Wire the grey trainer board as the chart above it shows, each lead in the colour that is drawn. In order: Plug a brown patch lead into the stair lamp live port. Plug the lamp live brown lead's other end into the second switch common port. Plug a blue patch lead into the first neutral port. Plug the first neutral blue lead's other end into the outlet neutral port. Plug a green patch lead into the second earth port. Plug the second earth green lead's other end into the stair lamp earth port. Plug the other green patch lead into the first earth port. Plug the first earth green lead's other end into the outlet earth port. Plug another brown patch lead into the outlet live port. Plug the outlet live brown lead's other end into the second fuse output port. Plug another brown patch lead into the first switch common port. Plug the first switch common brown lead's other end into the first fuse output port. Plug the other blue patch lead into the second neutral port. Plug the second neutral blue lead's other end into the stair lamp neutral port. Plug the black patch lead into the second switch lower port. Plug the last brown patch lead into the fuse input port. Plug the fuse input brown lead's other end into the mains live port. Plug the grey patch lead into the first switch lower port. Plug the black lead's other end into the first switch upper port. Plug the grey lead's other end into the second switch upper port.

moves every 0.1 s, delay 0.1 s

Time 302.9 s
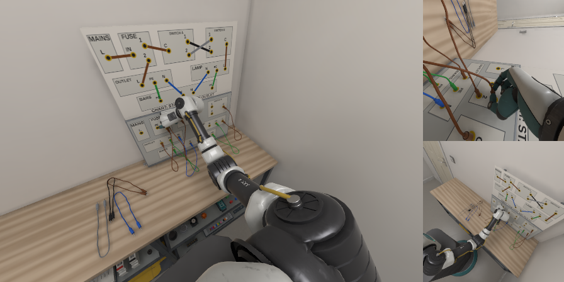C542 R442611405459568561417500444001t517535606i519557608m506545562r490543555l477542551e512603324 E461543

R497498502
R497498502
R497497502
R498498502t502510495m500500501r500500501l501500500
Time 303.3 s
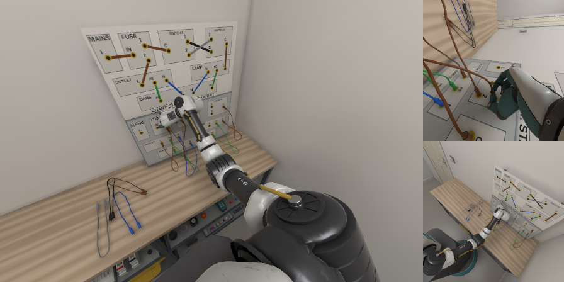C542 R441611406459568561417500444001t517535606i519557608m506545562r490543555l477542551e511601325 E462543

R498498502t502512493i502489493
Rt502514492i502487492
Rt502516491i502486491
Rt502518490i500484490
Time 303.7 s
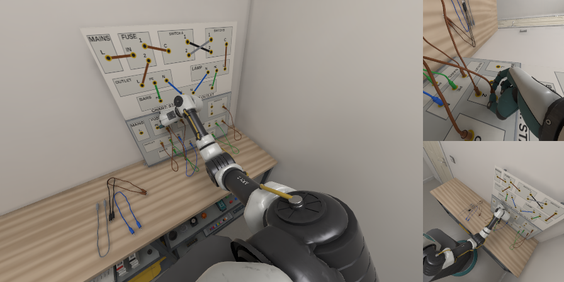C542 R441611408459568561417500444000t518535606i522556608m506545563r490543556l478542551e510600326 E461543

R499498499t503519488i503483489
R500498499
hold
hold
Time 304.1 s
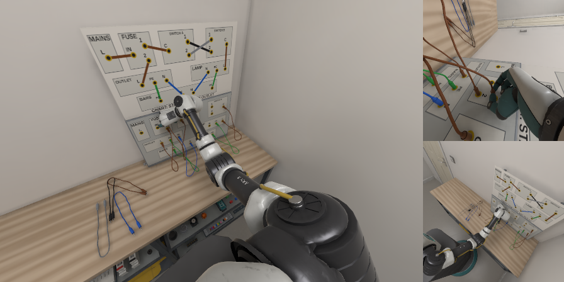C542 R441611407459568561417500444001t518535607i518557608m506545563r490543556l478542551e510600325 E462543

hold
hold
Rt503522486i504481487
R499498500t504524483i505479484
R497497502499501500500i505478484
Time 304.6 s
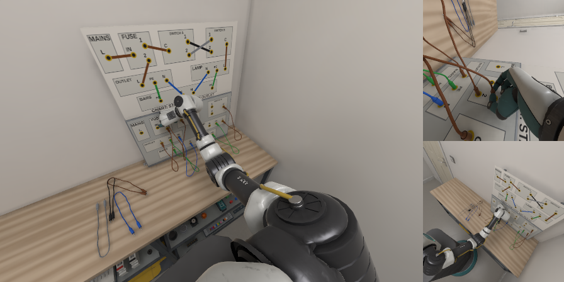C542 R441611407459568561417500444001t518535607i519557608m506545563r490543556l478542551e510601325 E462543

R496497503t503522485i504480486
R497497503t504525483i505478484
R497497503
R497497504
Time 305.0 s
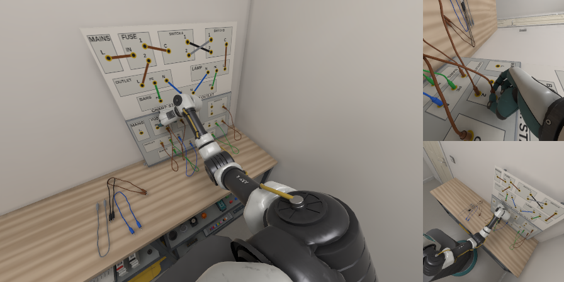C542 R440611408459568561417500445001t518535607i519557608m506545563r490543556l478542551e509599326 E461543

R497498504
R497499504
R497499504
hold
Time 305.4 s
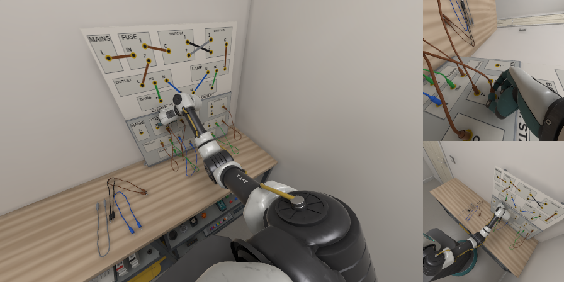C542 R440610409459568561417500445000t521536607i518557608m506545563r490543556l478542551e508598327 E461543

R497498503
Rt500523483i506477482
hold
hold
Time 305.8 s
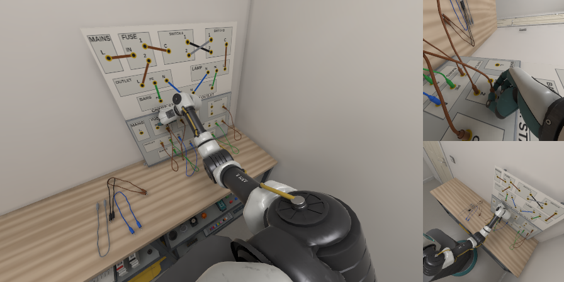C542 R439610410459568561417500445000t521536607i518557608m506545563r490543556l478542551e508598327 E461543

hold
R499498500t499517489i504483488
R500498498t499505497i501494497
R503498494t500499500i500501500
R505498491t500496500i499503500
R504498491499500500500t501495502i500504500
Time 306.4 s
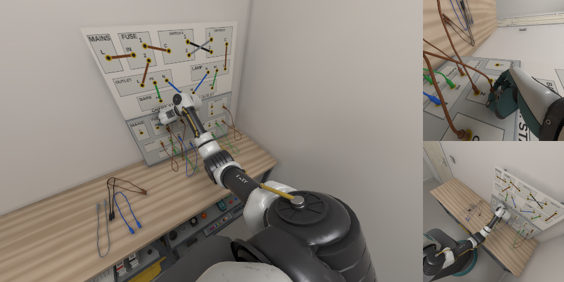C542 R440610409459568561417500445000t521536606i518557609m506545563r490543556l478542551e509599326 E461543

Rt501496501
Rt499499500i500503500m500499503r500499502l500499501
Rt498500499m500499506r500497504l501497503
Rt497501499i500501499r500499505l501498505
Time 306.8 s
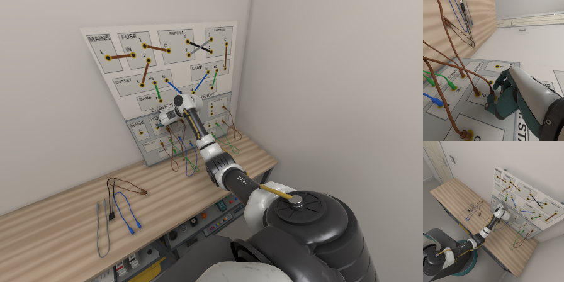C542 R441610407459569560417499445007t521531608i518561609m506545563r490543556l478541551e510600325 E461543

Rm500500506r500499503
R500498498i500499499m500500506r500501504l500500502
R500498497t499500500r500500503l500501503
Rr500501503
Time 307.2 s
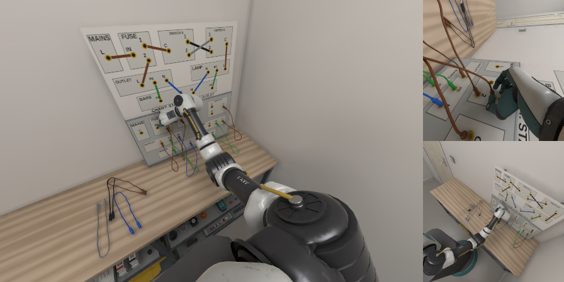C542 R441610407459569560417499445006t519532607i518562608m506544571r490541561l479539556e510600325 E462543

Rr500500502l500500503
hold
Rr500499501
Rr500499501
R501500497501500500500
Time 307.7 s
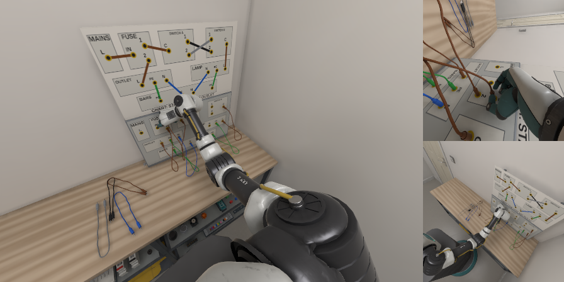C542 R441610407459569560417499445006t518532607i518562608m506544574r490541565l478539559e510600325 E461543

R503502494502499500500r500499501
R503503493502498500500t499505500i500495500
R502501495
Rt500504500
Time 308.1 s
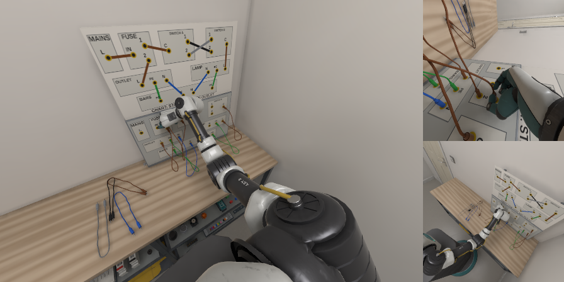C542 R442611405459568561417500444003t517534607i518560608m506544574r490540566l478539559e512602324 E462543

Rt500499500i500495500
Rt501497499i501495500
hold
Rt500501499i500499499
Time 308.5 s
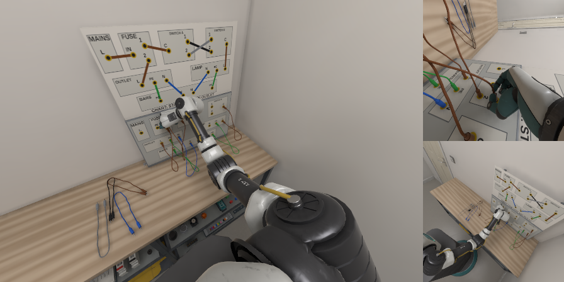C542 R442612405458568561418500443000t518534606i519554608m506544574r490540566l478539559e512602324 E461543

Rt500506498i500496497m500500499r500500498l501500499
Rt501510496i502493495m500500497r500500497l501500497
Rt501510495i502492495
Rm500500497r500500497
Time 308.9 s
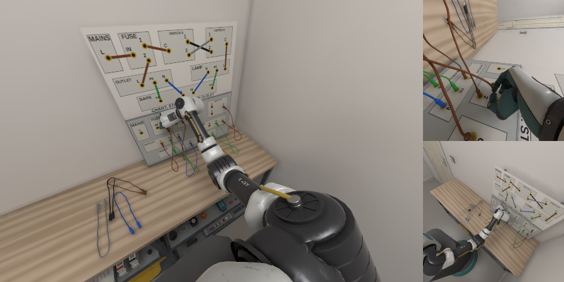C542 R442612405458568561418500443000t518536606i520553607m507544572r490540564l479539557e512602324 E461543

Ri500492495m500500497r500500497l501501498
R498497498m500500497l501501498
R496497499t501510495i499492495m500500497r500500497l500501498
R495497500i497493496m500500497l500500498
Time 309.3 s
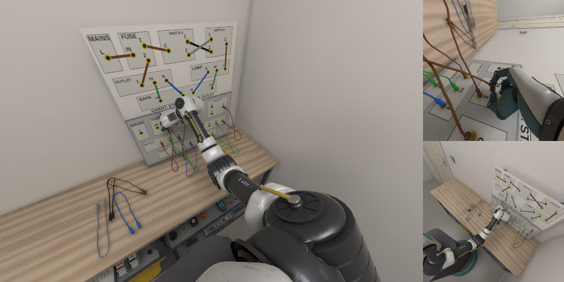C542 R442612405459568561417500443000t518536605i525551606m507544568r491540561l479540555e512602324 E462543

R494497501t501511495m500500497r500501497l500500498
R493497503m500500497l500500498
R493497504m500500497
R493497506m500501498r499501498l500501499
